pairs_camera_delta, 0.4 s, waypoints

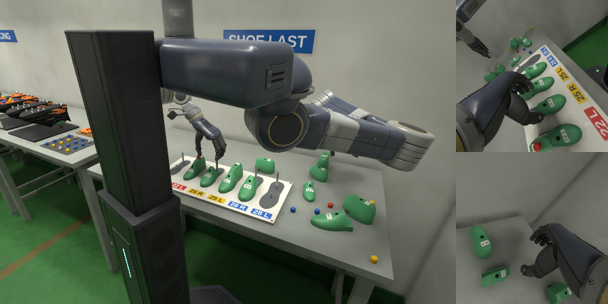R 435 0 916, 4 85 52, 99 -9 7, 63, tips 15 8 124, 21 85 125, 4 86 125, -12 86 122, -28 89 109. L -73 11 916, -1 90 44, -90 -20 39, 61, tips 15 -8 125, 21 -84 125, 4 -84 125, -13 -85 122, -28 -87 109. Base. Camera 545, 0 -89 -45

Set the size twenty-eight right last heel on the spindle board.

R: position x=-4 y=-29 z=+88 rotation rx=+3.4 ry=+21.9 rz=+12.5 grip=+1 thumb thumb_x=+0 thumb_y=+1 thumb_z=+0 index index_x=+0 index_y=-1 index_z=+0 middle middle_x=+0 middle_y=+1 middle_z=+0 ring ring_x=+0 ring_y=+0 ring_z=+0 little little_x=+0 little_y=+0 little_z=+0 | L: position x=+0 y=-5 z=-2 rotation rx=-0.1 ry=+0.0 rz=+0.0 grip=-1 thumb thumb_x=+0 thumb_y=+0 thumb_z=+0 index index_x=+0 index_y=+0 index_z=+0 middle middle_x=+0 middle_y=+0 middle_z=+0 ring ring_x=+0 ring_y=+0 ring_z=+0 little little_x=+0 little_y=+1 little_z=+0 | base forward=+0 left=+0 turn_left=+0.0
